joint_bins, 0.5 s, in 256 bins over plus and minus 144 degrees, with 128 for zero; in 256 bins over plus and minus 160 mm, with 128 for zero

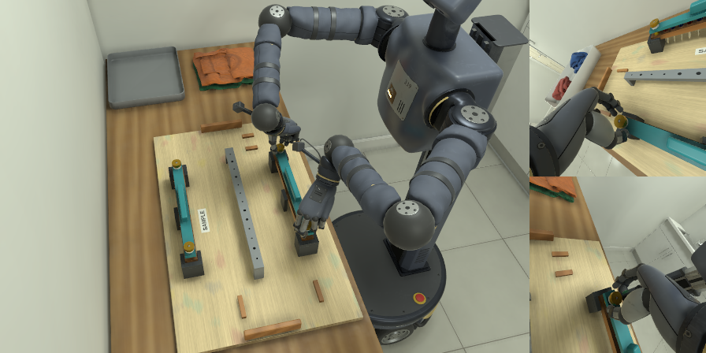R joints 96 13 -110 91 115 -102 -148, 422 -85 118, 0 0 -100, -73 -68 0, 34, tips 15 23 125, 24 72 125, 6 71 125, -10 40 66, -22 39 60. L joints 94 45 -111 133 53 -102 135, 426 211 118, 1 0 -100, -70 -71 0, 34, tips 15 -22 124, 24 -71 126, 6 -71 125, -10 -40 66, -22 -39 60. Torso joints 686. Base. Camera 721 911 1143, -16 -65 -75, -97 23 1

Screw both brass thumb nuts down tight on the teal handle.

128 128 128 128 128 128 128 54 128 129 128 128 123 128 128 124 128 128 128 128 128 128 128 128 128 128 128 128 128 128 16 128 124 128 128 134 128 128 134 128 128 128 128 128 128 128 128 128 128 128
